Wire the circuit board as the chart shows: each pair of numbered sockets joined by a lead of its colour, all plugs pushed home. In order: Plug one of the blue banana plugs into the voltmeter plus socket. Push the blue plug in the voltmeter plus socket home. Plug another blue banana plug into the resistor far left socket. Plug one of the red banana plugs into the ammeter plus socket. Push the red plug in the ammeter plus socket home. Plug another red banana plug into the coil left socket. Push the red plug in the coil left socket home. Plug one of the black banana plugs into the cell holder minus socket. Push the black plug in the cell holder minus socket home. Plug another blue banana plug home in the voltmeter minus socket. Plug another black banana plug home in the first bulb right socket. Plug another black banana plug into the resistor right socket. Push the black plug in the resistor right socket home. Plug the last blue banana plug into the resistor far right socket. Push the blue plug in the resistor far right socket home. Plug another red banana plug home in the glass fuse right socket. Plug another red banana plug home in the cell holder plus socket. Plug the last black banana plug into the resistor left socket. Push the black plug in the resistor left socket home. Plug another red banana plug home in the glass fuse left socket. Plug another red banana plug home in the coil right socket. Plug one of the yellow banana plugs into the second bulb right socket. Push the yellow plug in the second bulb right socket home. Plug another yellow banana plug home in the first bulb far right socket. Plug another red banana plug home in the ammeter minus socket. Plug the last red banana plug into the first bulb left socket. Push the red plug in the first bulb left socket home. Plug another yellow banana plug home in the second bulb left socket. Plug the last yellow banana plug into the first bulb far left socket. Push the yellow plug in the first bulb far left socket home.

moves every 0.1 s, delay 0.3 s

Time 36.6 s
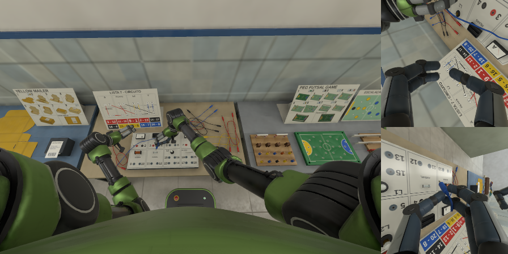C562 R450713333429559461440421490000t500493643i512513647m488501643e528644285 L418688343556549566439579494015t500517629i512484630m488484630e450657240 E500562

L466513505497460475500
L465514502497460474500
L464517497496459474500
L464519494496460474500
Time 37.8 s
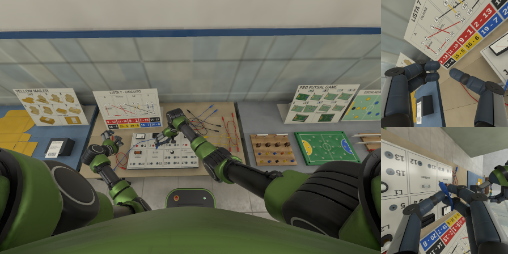C562 R450713333429559461440421490000t500493643i512513647m488501643e528644285 L383704343470545584559578479016t500517629i512484630m488484630e451657240 E500562

L489534467494461473500
L494534466493461473500
L499534465493461472500
L503534464493461472500
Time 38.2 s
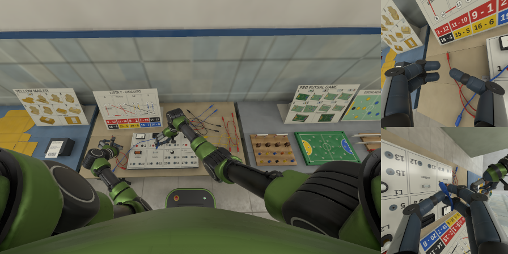C562 R450713333429559461440421490000t500493643i512513647m488501643e528644285 L376715333454562563583555507016t500517629i512484630m488484630e451657240 E500562

L507532465493461472500
L512531466493462472500
L516529467493462472500
L520528469493462472500
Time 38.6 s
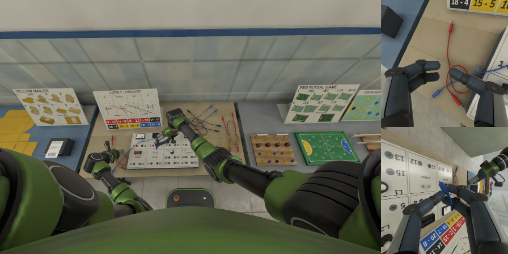C562 R450713333429559461440421490000t500493643i512513647m488501643e528644285 L375725323453578540587533537016t500517629i512484630m488484630e451657241 E500562

L523525471493463471500
L525522474493464472500
L524518478494468475500
L521514483495474480500
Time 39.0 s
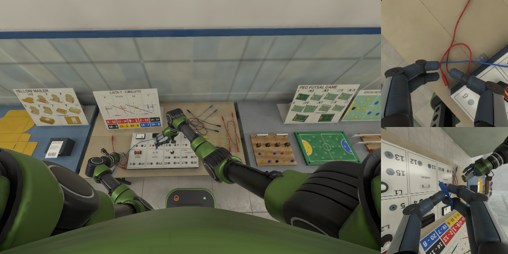C562 R450713333429559461440421490000t500493643i512513647m488501643e528644285 L380736310471595514567509574016t500517629i512484630m488484630e452657241 E500562

L515509489496483487500
L509505494498491492500
hold
hold
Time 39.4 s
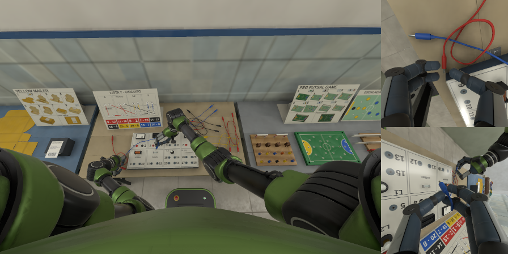C562 R450713333429559461440421490000t500493643i512513647m488501643e528644285 L388742303496600502539500592016t500517629i512484630m488484630e452657242 E500562

hold
L500505499500499500500
L499511500500498501500
L497518500500497501500
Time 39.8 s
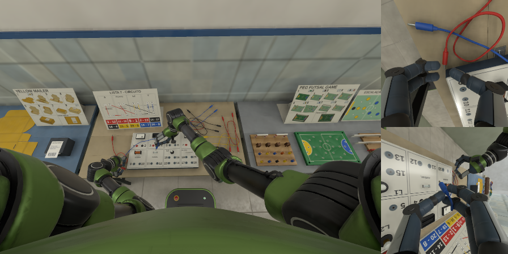C562 R450713333429559461440421490000t500493643i512513647m488501643e528644285 L390743302501600500534500594016t500517629i512484630m488484630e451657242 E500562

L496523501500497501500
L497525501
L498523500t500496500i500504500m500504500
L500519500t500495500i500505500m500505500
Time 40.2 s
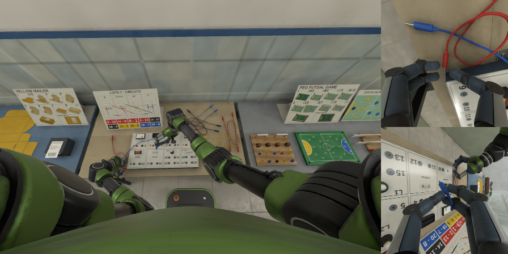C562 R450713333429559461440421490000t500493643i512513647m488501643e528644285 L389746303500600500532500595016t500517629i512484630m488484630e451657242 E500562

L500514500t500495500i500505500m500505500
L501510499t500501501i500505500m500502500
R500501499 Lt500500501i500501499m500501499
L501507498t500497499i500503498m500503498
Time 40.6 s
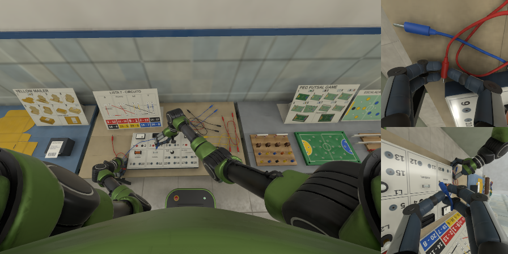C562 R450713333429559461440421490000t500493643i512513647m488501643e528644285 L388753303500600500530500595009t500513628i512487631m488487631e447657244 E500562

L501503498t500495498i500504498m500504498
L501493498
L501482498
L501470499
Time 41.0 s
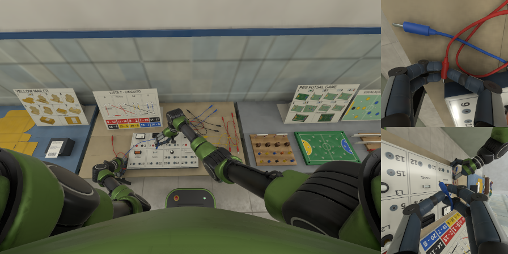C562 R450713333429559461440421490000t500493643i512513647m488501643e527644285 L388753304500600501531499595008t500512627i512488630m488488629e446657245 E500562

L501465499
L501471499
L500481499
hold
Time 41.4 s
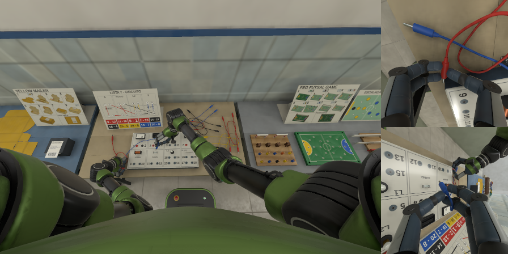C562 R450713333429559461440421490000t500493643i512513647m488501643e528644285 L389747303500600500531500595007t500512628i512488630m488488630e449657243 E500562

L500497499
hold
L501500499
hold
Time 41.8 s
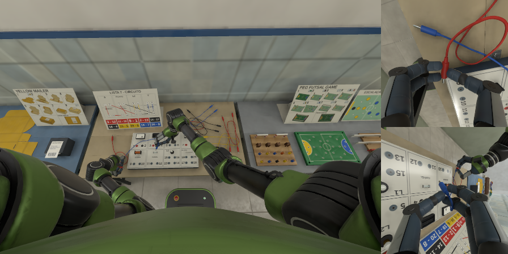C562 R450713333429559461440421490000t500493643i512513647m488501643e528644285 L389741303500600500531500595007t500512628i512488630m488488630e452657242 E500562

hold
L505497501
L511493503500501500500
L522488507500502500500
L531485511500504500500
L541487514500505500500
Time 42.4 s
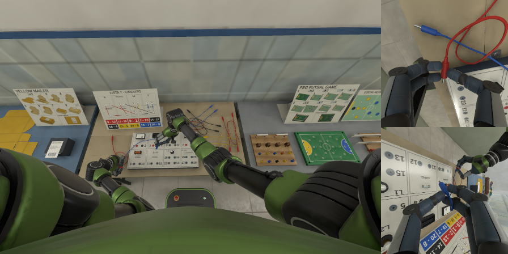C562 R450713333429559461440421490000t500493643i512513647m488501643e528644285 L389740303500600500531500595007t500512628i512488630m488488630e452657241 E500562

L547491516500505500500
L552495518500506499500
L553498518500506499500
L554500518501506499500
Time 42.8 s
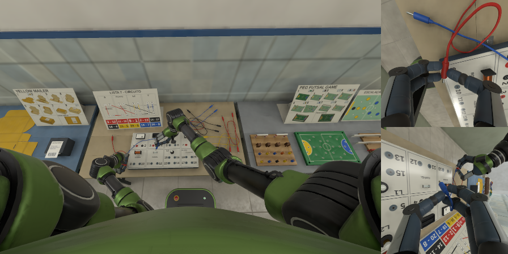C562 R450713333429559461440421490000t500493643i512513647m488501643e528644285 L397736306499600500534501594007t500512628i512488630m488488630e456656237 E500562

L553501518501506499500
L548504517501506499500
L539509514501505499500
L524516510
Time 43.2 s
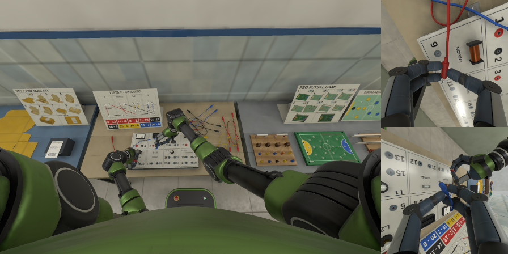C562 R450713333429559461440421490000t500493643i512513647m488501643e528644285 L414735312500600499540501592007t500512628i512488630m488488630e457655230 E500562

L511521507501502500500
L502522503
L499520501500501500500t500496498i500503498m500503499
L499515499t500499500i500501500m500501500
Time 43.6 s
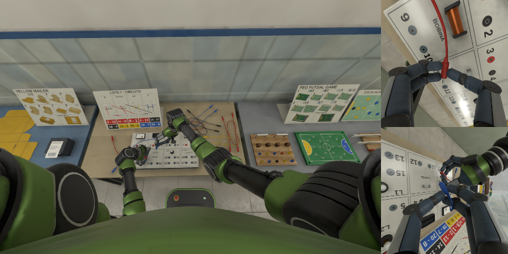C562 R450713333429559461440421490000t500493643i512513647m488501643e528644285 L427737317500600499545501589007t500512628i512488630m488488630e453655227 E500562

L499510500t500501500i500499500m500499500
Lt500502500i500498500m500498500
L500502499t500504500i500497500m500497500
L500497499t500505500i500495500m500495500
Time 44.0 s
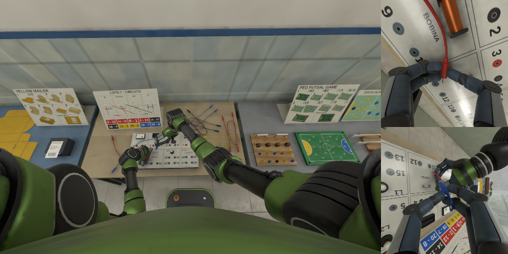C562 R450713333429559461440421490000t500493643i512513647m488501643e528644285 L428743318500600500546500589007t500512628i512488630m488488630e452656230 E500562

L500491499t500507501i500493500m500494500
L500480499t500506502i500495501
L500471499t500503502
L501468499i500500501
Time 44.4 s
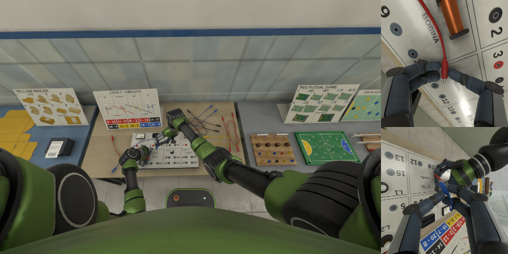C562 R450713333429559461440421490000t500493643i512513647m488501643e528644285 L428744319500600500546500589014t500515627i512485630m488485630e452656230 E500562

L501472499m500500501
L501481499
L500489500
hold
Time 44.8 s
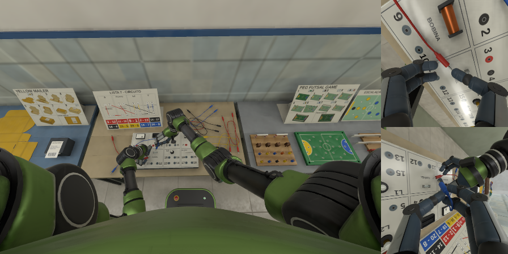C562 R450713333429559461440421490000t500493643i512513647m488501643e528644285 L428736319500600500546500589023t500521630i512480631m488481630e453655228 E500562

hold
hold
hold
hold
